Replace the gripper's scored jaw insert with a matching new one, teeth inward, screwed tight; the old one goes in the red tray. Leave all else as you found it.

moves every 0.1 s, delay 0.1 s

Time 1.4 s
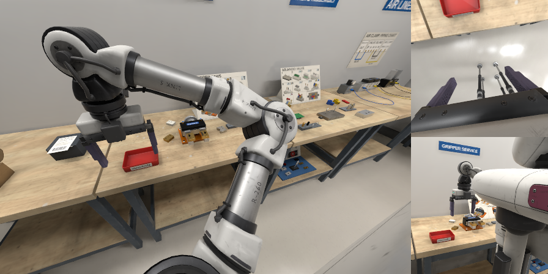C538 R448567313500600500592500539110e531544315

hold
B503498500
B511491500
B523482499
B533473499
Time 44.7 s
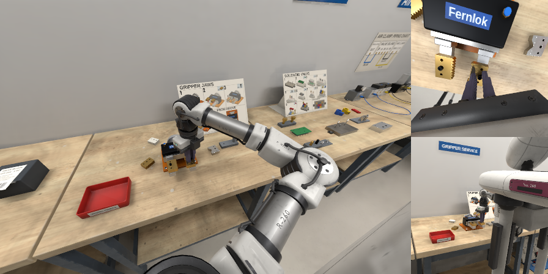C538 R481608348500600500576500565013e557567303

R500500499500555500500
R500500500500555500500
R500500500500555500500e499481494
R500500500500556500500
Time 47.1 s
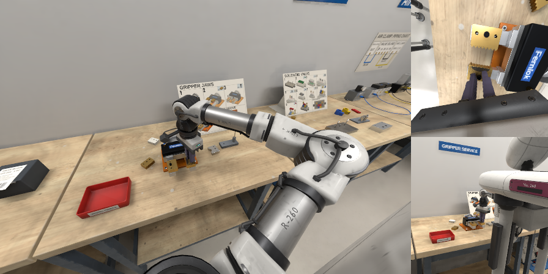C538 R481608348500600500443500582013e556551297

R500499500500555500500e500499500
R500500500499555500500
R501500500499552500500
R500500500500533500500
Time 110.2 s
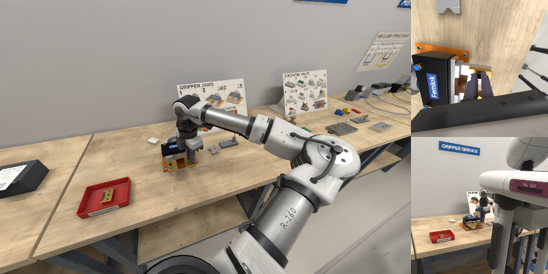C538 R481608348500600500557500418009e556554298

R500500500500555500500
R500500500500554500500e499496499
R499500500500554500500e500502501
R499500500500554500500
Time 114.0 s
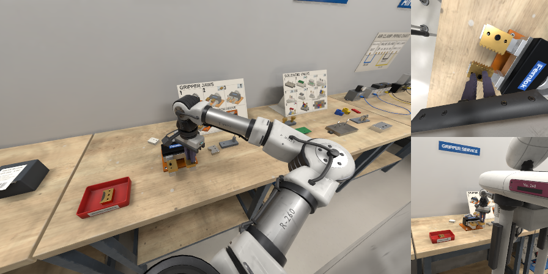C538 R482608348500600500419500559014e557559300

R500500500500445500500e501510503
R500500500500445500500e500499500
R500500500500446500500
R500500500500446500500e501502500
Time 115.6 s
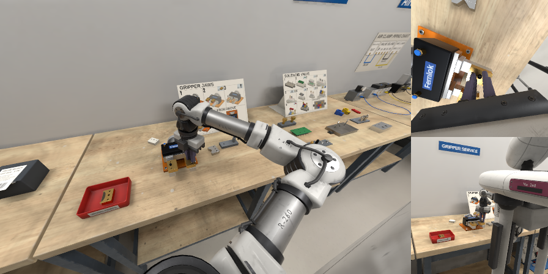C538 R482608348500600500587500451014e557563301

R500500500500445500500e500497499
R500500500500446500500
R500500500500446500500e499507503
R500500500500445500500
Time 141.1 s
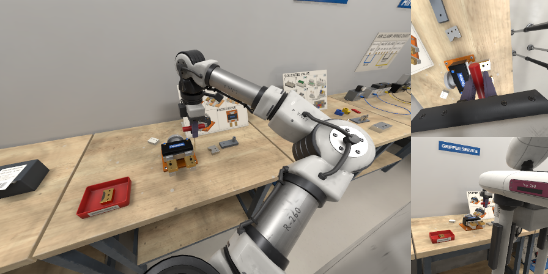C538 R488578354500600500532500405017e553545297

R543501538
R544502539
R544502539
R543502539
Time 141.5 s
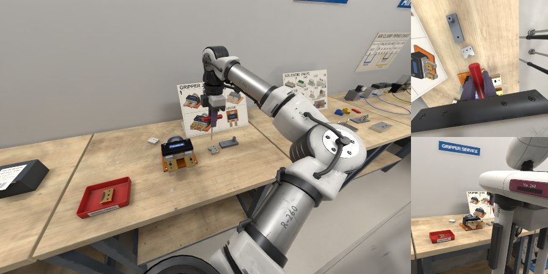C538 R504578368500600499532499405017e553548298

R543502539
R543503540
R543506539
R541511537
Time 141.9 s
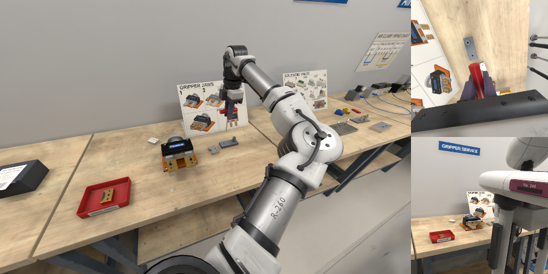C538 R524579386500600499532499405017e549550304

R532522529
R521531520
R510530511
R503521504501500500500
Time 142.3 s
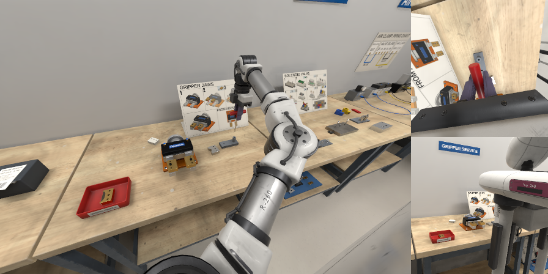C538 R536589396500600499532499405017e545554310

R500511500
hold
hold
hold
R500503499
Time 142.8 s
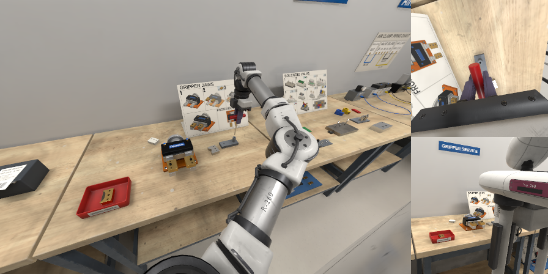C538 R537593397500600500532500405017e546557310

R500506498
R501508499
R500509499
R500511500
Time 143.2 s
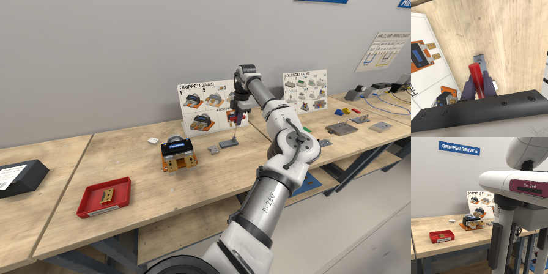C538 R537595396500600500532500405017e547558310

R500514500
R500517500
R500520500
R500518500
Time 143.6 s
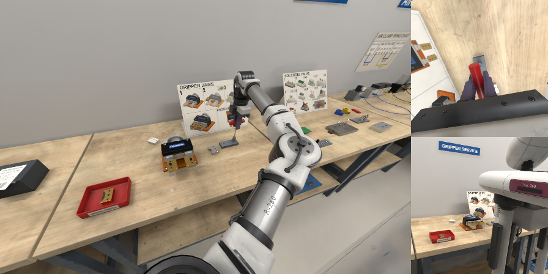C538 R537602396500600500532500405017e549561309

R500514500
R500507500
hold
R500500500
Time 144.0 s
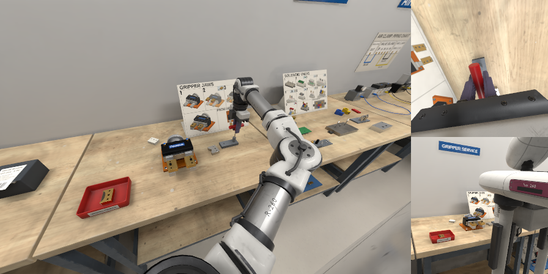C538 R537607396500600500532500405017e550564309

hold
R500500500500500500523
hold
hold
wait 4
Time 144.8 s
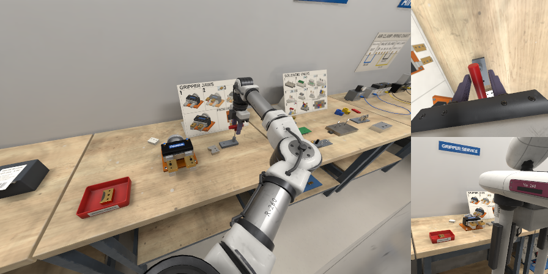C538 R537607396500600500532500405040e550564309

hold
hold
hold
hold
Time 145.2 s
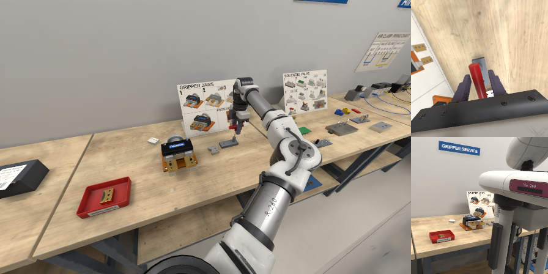C538 R537607396500600500532500405040e550564309

R500493500500500500520
R500484500
R500472500
R499464497
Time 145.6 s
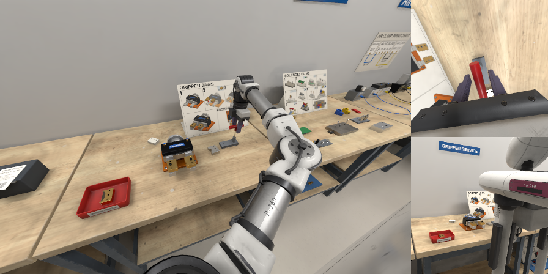C538 R537604396500600500532500405040e550563309

R496461485
R492464473
R491472466
R490480468
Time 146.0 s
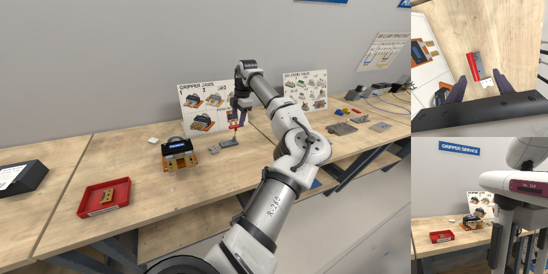C538 R535588391500600500532500405060e551555305

R493487475
R495492483
hold
R499499497
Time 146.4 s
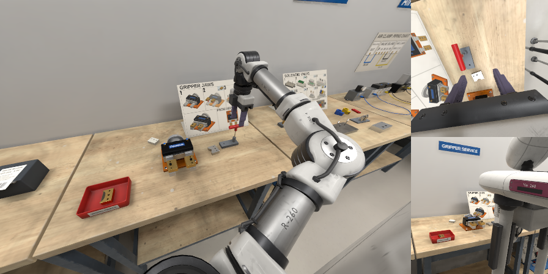C538 R532582380500600500532500405060e556552298

hold
hold
hold
hold
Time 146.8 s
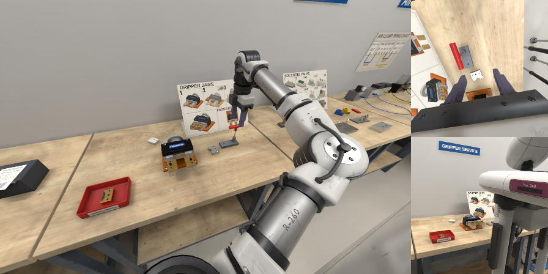C538 R532581379500600500532500405060e556552297

hold
hold
hold
hold
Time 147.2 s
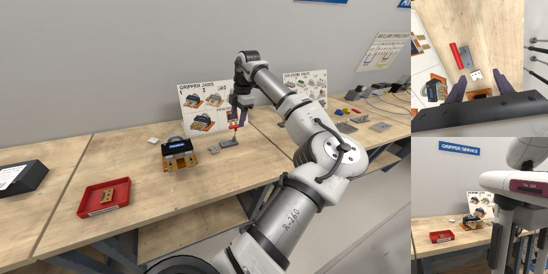C538 R532581379500600500532500405060e556552297

done
